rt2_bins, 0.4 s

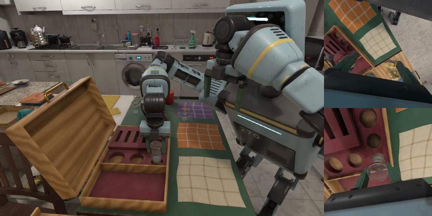R 514 -217 902, 0 -1 -100, -76 65 0, 47. L 361 -57 1137, 0 0 -100, 0 100 0, 110. Base. Camera 827 260 1386, -52 -72 -46, -81 59 -1

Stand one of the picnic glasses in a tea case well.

0 128 128 112 128 128 128 154 128 128 128 128 128 128 0 128 128 128
